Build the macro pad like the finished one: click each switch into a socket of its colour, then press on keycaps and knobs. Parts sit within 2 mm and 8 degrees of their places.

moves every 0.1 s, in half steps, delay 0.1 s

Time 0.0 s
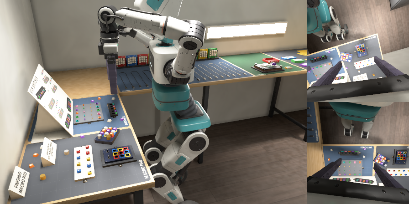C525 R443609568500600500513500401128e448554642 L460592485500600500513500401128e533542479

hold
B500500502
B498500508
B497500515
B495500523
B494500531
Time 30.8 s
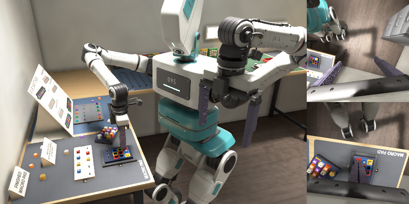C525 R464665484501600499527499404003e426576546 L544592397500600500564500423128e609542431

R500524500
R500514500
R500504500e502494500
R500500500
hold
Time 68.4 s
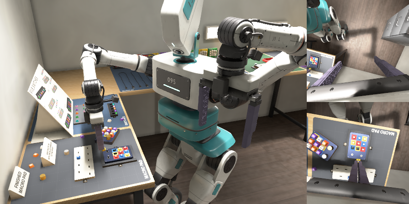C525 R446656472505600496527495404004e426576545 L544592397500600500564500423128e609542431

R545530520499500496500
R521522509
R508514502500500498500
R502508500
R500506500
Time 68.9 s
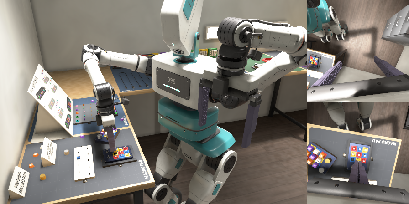C525 R454662475508600496527494404003e425577547 L544592397500600500564500423128e609542431

hold
hold
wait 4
R500504500
R500508498
R501510496
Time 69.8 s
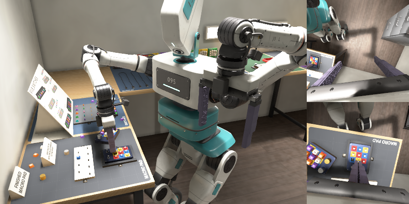C525 R455663475508600496527494404003e425578547 L544592397500600500564500423128e609542431

R499508496
R494504501
R491504506
R491506506502500502500
R493506503503500507500
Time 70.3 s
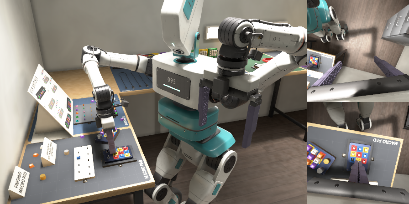C525 R454664475508600495527493404003e425579547 L544592397500600500564500423128e609542431

R496510501506500511500
R498514500507500514500
R500518500506500509500
R500524500503500505500
R500526500
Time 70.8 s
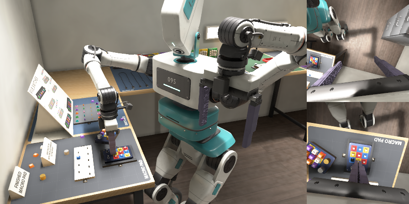C525 R454665475501600500527499404003e426577542 L545592397500600500564500423128e609542431

R500524500
R500514500
R500502500
R500500500
hold
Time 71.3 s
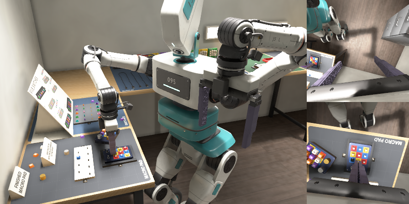C525 R454665475500600500527500404003e427577542 L544592397500600500564500423128e609542431

hold
hold
R500500500500500500510
R500500500500500500507
hold
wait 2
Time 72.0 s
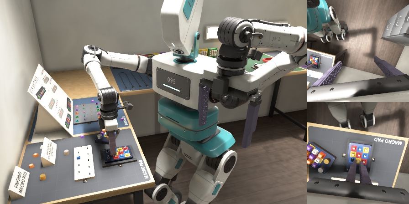C525 R454665475500600500527500404013e427577542 L544592397500600500564500423128e609542431

hold
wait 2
R500490500
R496480499
R480474498
R462472496e502486511
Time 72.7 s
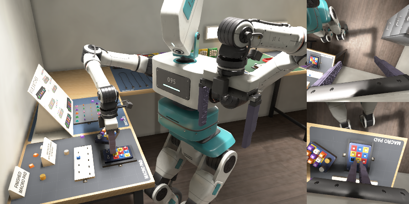C525 R454662475500600500527500404010e427576543 L544592397500600500564500423128e609542431

R433482490
R407494486
R390502487
R388502486
R402502487
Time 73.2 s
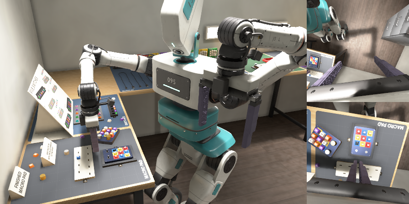C525 R431659472501600500527500404010e425579545 L544592397500600500564500423128e609542431

R422504490
R452510494
R478512497
R494508499
R500504498500502502500
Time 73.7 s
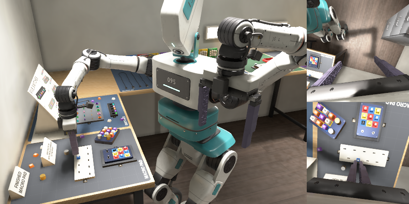C525 R416661470501600500527500404010e425582544 L544592397500600500564500423128e609542431

hold
R500500500
hold
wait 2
R500508500500498500500
R500516500
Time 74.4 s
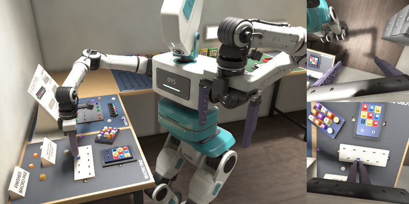C525 R416661470500600500526500404010e425582544 L544592397500600500564500423128e609542431

R498520500
R498518500
R500512500
hold
hold
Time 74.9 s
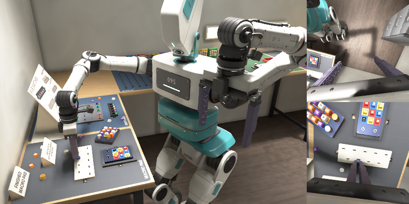C525 R416666470500600500527500404010e425584543 L544592397500600500564500423128e609542431

R500502500500500500490
hold
hold
hold
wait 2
R500492500e502488498
